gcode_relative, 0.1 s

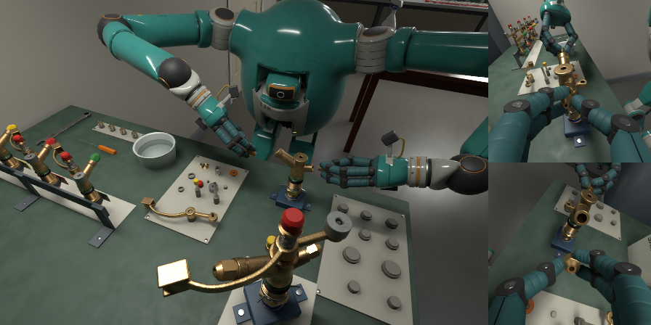R 447 9 149, 2 77 -63, 89 28 37, 10, tips 0 -14 145, 12 12 146, -12 14 146. L 444 202 152, -3 -94 -34, -97 11 -21, 3, tips 0 10 145, 12 -9 147, -12 -11 146. Base. Camera 881 174 537, -67 -27 -69, -39 92 2

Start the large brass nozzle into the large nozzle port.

T1 G91 G1 X-1.5 Y10.8 Z7.1 A3.8 B-2.2 C1.0 S0.0
T2 G91 G1 X0.0 Y0.0 Z0.0 A0.0 B0.0 C0.0 S0.0
